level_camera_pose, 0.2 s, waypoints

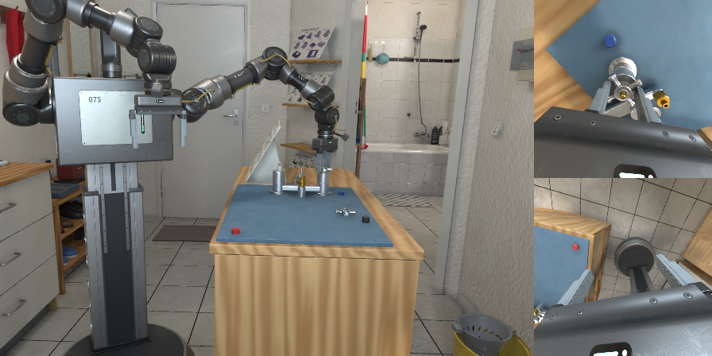R -274 148 1085, 0 100 0, -90 0 -44, 110. L 237 313 1673, -1 100 0, -71 0 -70, 42. Base. Camera 1292, 1 21 98, 100 -3 0
R431537521500600500410500456110 L559578668499600500429500430042 B500500500

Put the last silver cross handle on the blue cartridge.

L560572667499600500429499430048
